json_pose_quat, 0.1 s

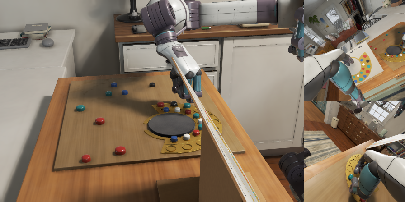R 649 89 36, 0 1 -100, -33 94 1, 6, tips 24 38 133, 27 73 136, 9 56 79. L 507 527 322, 0 0 -100, -100 0 0, 119, tips 21 14 152, 30 -130 154, 6 -130 154. Base. Camera 858 1010 479, -11 -90 -43, -99 13 -2
{"right": {"position": [0.649, 0.089, 0.036], "rotation": [0.002, -0.166, 0.986, 0.003], "gripper": 0.006, "thumb": [0.024, 0.038, 0.133], "index": [0.027, 0.073, 0.136], "middle": [0.009, 0.056, 0.079]}, "left": {"position": [0.507, 0.527, 0.322], "rotation": [0.000, -0.707, 0.707, 0.000], "gripper": 0.119, "thumb": [0.021, 0.014, 0.152], "index": [0.030, -0.130, 0.154], "middle": [0.006, -0.130, 0.154]}, "base": [0.000, 0.000, 0.000]}

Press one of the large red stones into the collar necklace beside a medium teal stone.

{"right": {"position": [0.694, 0.096, 0.048], "rotation": [0.002, -0.132, 0.991, 0.003], "gripper": 0.015, "thumb": [0.024, 0.031, 0.134], "index": [0.026, 0.082, 0.136], "middle": [0.009, 0.056, 0.086]}, "left": {"position": [0.508, 0.527, 0.321]}}
